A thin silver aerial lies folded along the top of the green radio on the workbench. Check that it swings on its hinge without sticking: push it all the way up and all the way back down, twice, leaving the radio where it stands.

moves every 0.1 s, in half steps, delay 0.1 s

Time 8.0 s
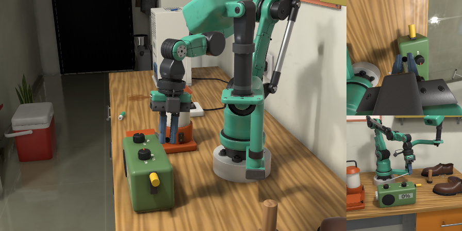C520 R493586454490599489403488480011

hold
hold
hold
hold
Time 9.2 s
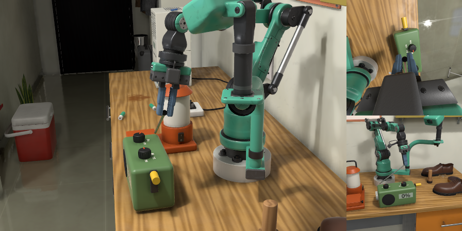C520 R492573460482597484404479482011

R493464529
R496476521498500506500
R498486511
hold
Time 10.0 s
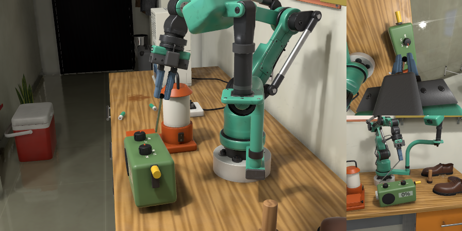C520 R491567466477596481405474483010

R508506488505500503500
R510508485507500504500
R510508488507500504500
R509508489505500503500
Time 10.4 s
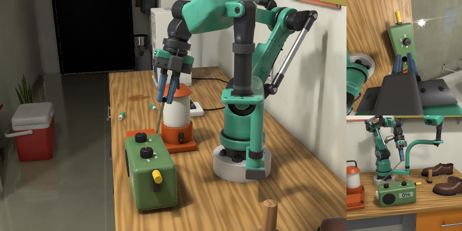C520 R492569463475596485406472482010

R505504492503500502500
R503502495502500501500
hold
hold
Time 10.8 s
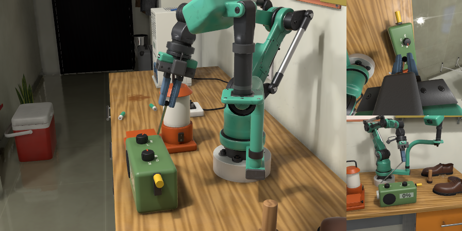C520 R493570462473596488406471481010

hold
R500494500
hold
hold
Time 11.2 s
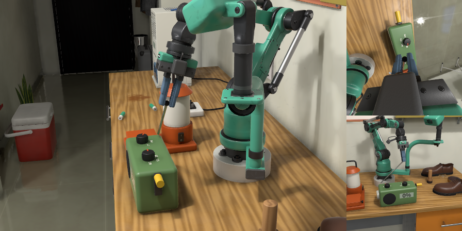C520 R493570462473596488406471481010

hold
R500494500500500500500
hold
hold
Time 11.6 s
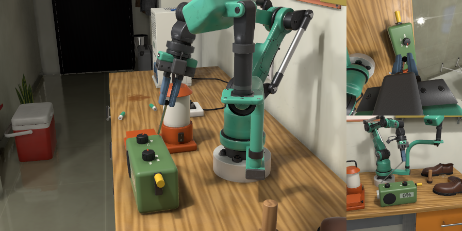C520 R493569462474596487406472481010

hold
hold
R500502500500500500514
hold
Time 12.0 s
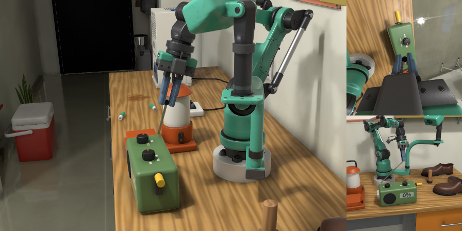C520 R493569462474596487406472481010

hold
hold
hold
hold
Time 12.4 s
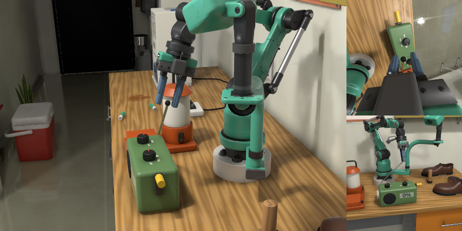C520 R493569462474596487406472481024

hold
hold
R505486503500500500476
R509476504502502501500
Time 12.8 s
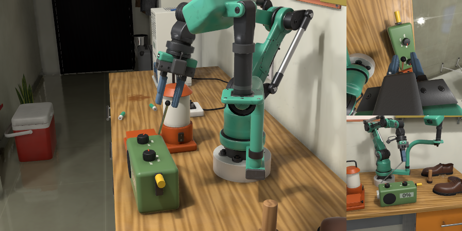C520 R493569462474596487406472481024

R507482497504504501500
R503494488507510500500
R502504479513518499500
R500510474518524498500
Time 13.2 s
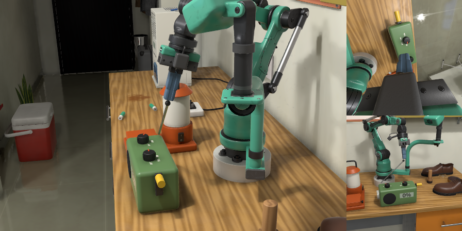C520 R494566461473596492405472485000

R498516474522530500500
R497520479522532503500
R495526489523532505500
R493530496523530505500
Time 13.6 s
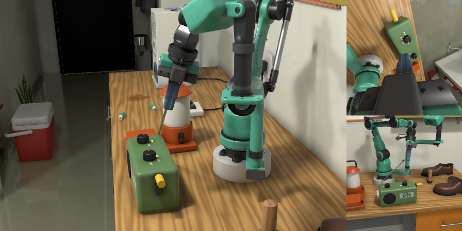C520 R494570456473595513404473501000

R491536503522532507500
R491540511521532509500
R488544518521530512500
R487544520520530513500
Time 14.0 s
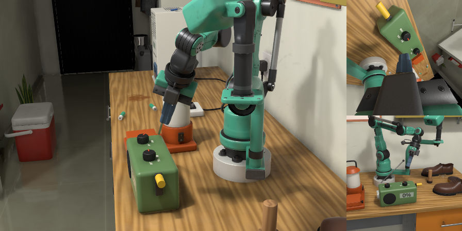C520 R492578457473590534408466518000

R487544523519530515500
R489544524517528518500
R489542524516526520500
R489540524516526523500
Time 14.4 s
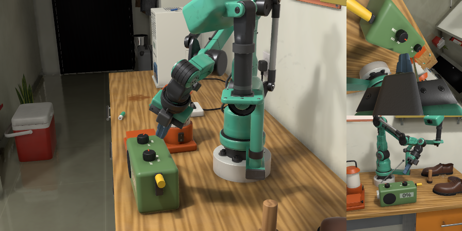C520 R489587462472581551418452531000

R488536526514526526500
R488532526512524529500
R491526525509522530500
R492522526506520530500
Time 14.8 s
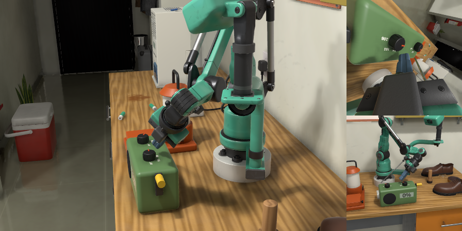C520 R487594467468571563433436538000

R492516526502520533500
R492510526500518533500
R495506526500518533500
R497504527499516535500
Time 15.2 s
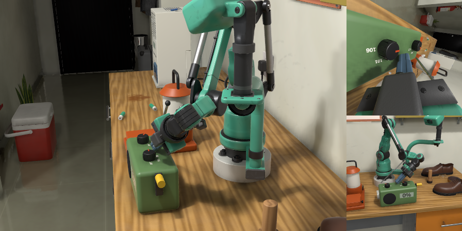C520 R486597472462561570455422544000

R499502528499516535500
R500500526498514532500
R500500519498510525500
R501500513496506517500
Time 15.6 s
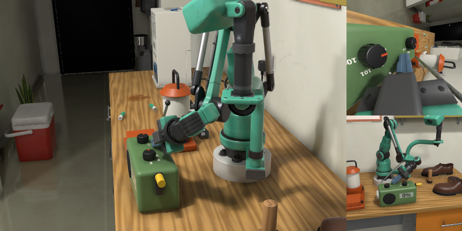C520 R485598479456551574483415549000

R501504506497504508500
R499508504
R499512502497500498500
R498514503493500496500
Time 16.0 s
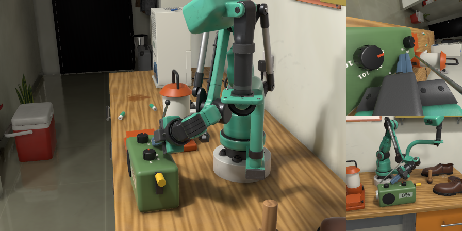C520 R485598480455549575490414550000

R497516505487500494500
R497518505479502491500
R497520505471504490500
R496520507463504487500
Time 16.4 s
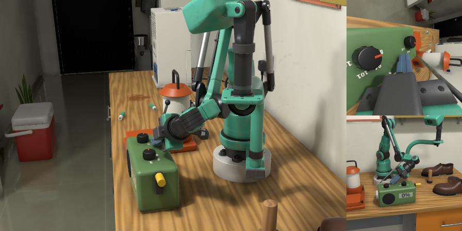C520 R485598480457557571488419558000

R498522506459504485500
R497522505458504484500
R497524505458504484500
R497524505456504483500
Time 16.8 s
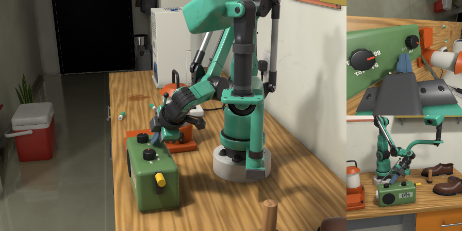C520 R485598480465575556484436575000

R497526505456504483500
R498526503456504483500
R498528503458502484500
R498528503457500486500
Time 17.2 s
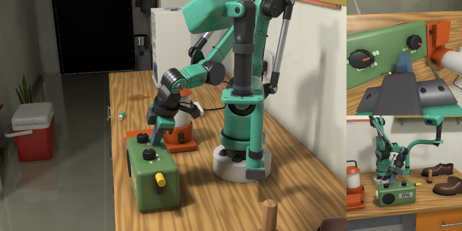C520 R485599481474589539481456588000

R499528502454500489500
R499528502458500491500
R498526499463500495500
R498526499469500496500
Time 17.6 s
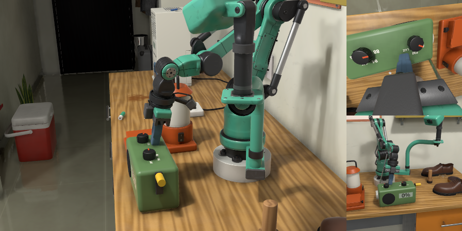C520 R485599481482597514479482596000

R499526497472500496500
R499526497472500496500
R499524497475500498500
R499524497478500497500
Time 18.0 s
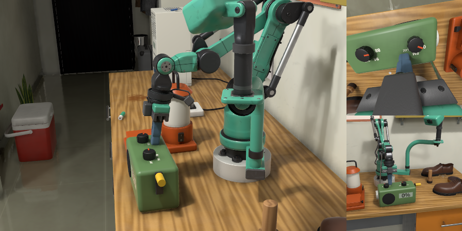C520 R485600481486599498479499598000

R499524497484500499500
hold
hold
R499524497484498499500
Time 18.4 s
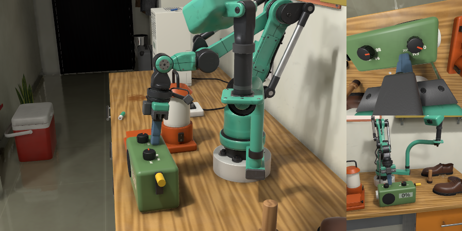C520 R485600481487599491479506598000

R499522497478498497500
R499522497478500497500
R499522497481500500500
R499522497486498500500
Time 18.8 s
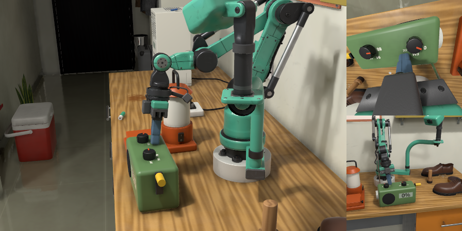C520 R485599481489598484479514597000

hold
hold
hold
R497522493499500502500
